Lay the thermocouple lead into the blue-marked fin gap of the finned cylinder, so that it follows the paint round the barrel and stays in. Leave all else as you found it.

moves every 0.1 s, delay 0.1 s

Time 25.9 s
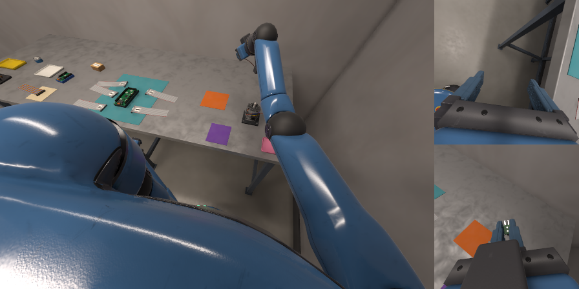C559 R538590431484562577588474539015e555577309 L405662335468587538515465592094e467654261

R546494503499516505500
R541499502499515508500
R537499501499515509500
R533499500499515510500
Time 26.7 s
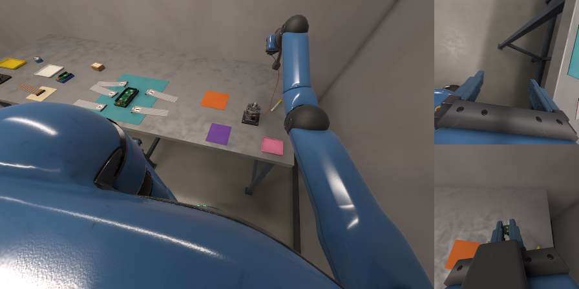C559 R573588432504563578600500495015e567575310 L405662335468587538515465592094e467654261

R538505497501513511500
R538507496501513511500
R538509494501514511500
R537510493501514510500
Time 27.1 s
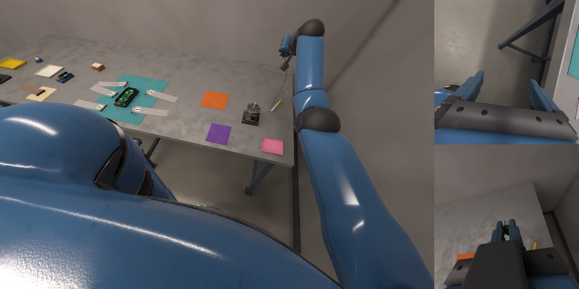C559 R590591431510563577595517474015e575577309 L404662335468587538515465592094e467654261

R534510493501512509500
R528509493501510508500
R516505495501506505500
R505501498
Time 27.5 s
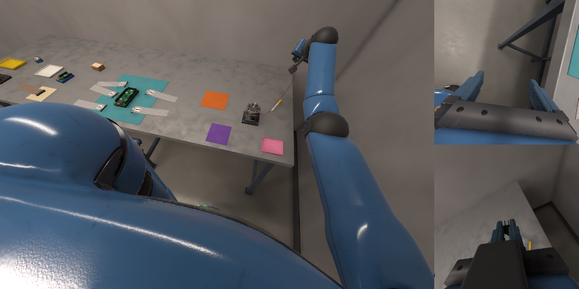C559 R603595428514563576586530459015e580580307 L404662335468587538515465592094e467654261

hold
hold
hold
hold
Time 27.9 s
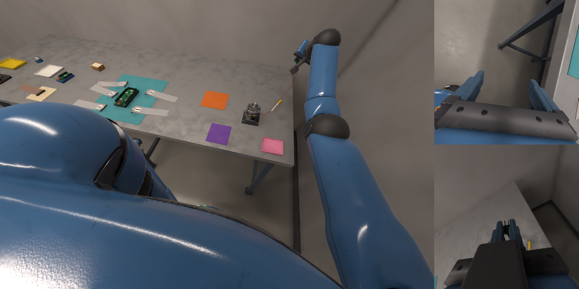C559 R604595428514563576586531458015e580580307 L405662335468587538515465592094e467654261

R512505496501504503500
R525511491503509506500
R533517487505511509500
R536521485505512510500
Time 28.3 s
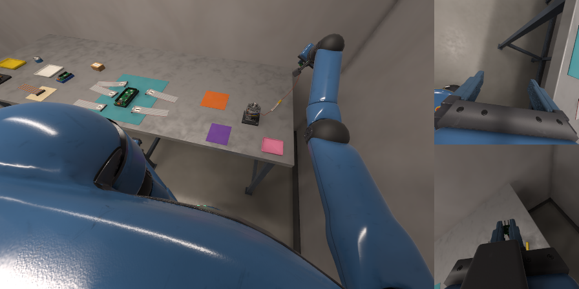C559 R613600424518562577578539451015e584587305 L405662335468587538515465592094e467654261

R536525485505513510500
R533528485505513510500
R529532484505513510500
R527536485505513510500
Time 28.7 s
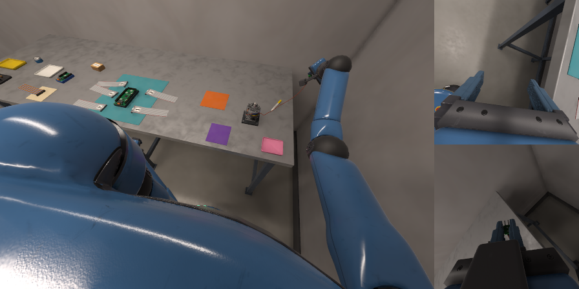C559 R628613417523559577559554440015e589598299 L404662335468587538515465592094e467654261

R526539486505513510500
R523538487505511509500
R518533489504509507500
R512525492503507505500
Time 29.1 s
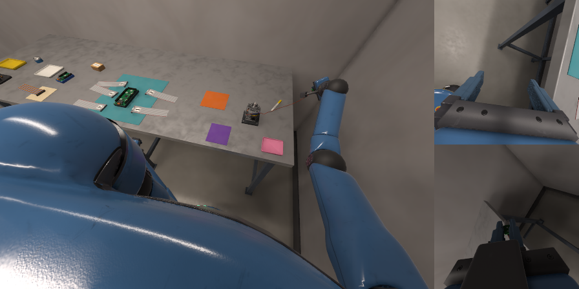C559 R638629412528557577540566436015e591607293 L404662335468587538515465592094e467654261

R506513496
R502504498500501501500
R500500499
hold
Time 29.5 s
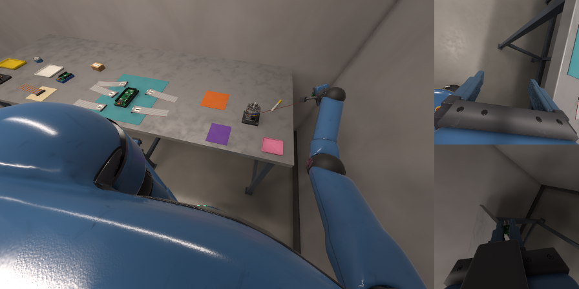C559 R640633411530557576536567435015e592608293 L405662335468587538515465592094e467654261

hold
hold
R501500501
R503499501
R505499501
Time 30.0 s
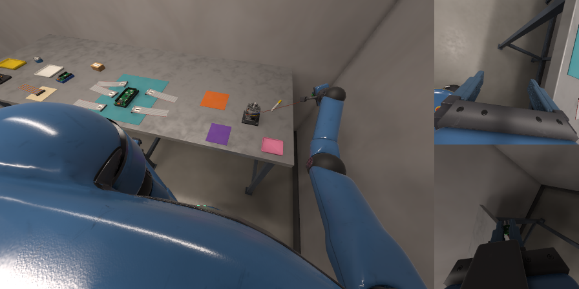C559 R640633411530557576536567435015e592608293 L405662335468587538515465592094e467654261

R506499502
R506499502
R506499502
R506500502
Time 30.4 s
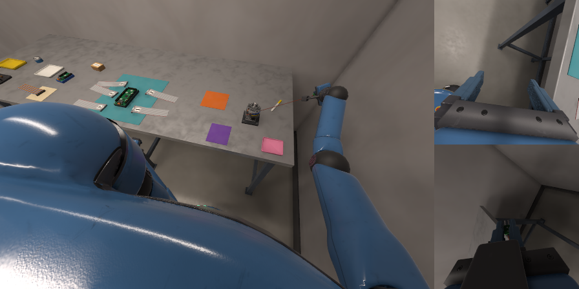C559 R642633412529558576536567436015e594605294 L405662335468587538515465592094e467654261

R501500500500500500500
hold
hold
R502500500
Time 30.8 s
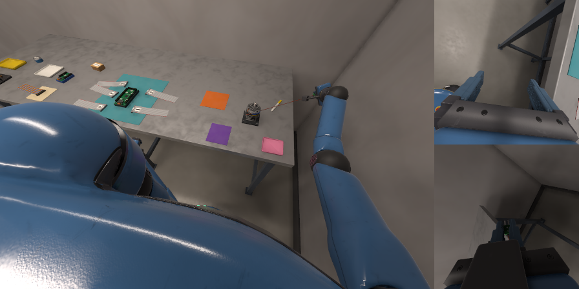C559 R642633412529558576536567436015e594605294 L405662335468587538515465592094e467654261

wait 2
R502499500500501499500
R501499499
R500500499
R500500500
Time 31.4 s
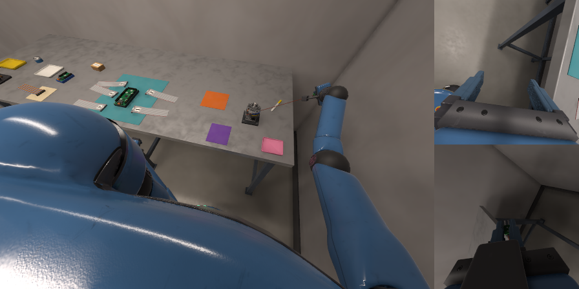C559 R642632412529558576536567435015e593606294 L405662335468587538515465592094e467654261

R500500500
hold
hold
R493489507500496496500
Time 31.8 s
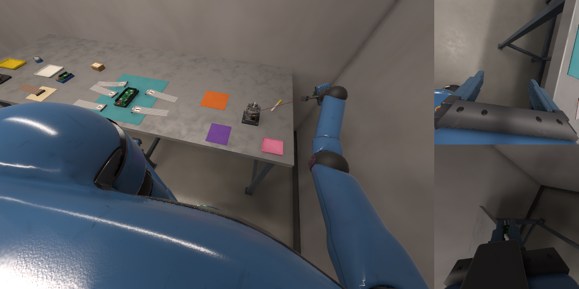C559 R642632412529558576536567435015e593606294 L405662335468587538515465592094e467654261

R484478515500493491500
R476471520499490489500
R470470522499488488500
R467471522500487487500
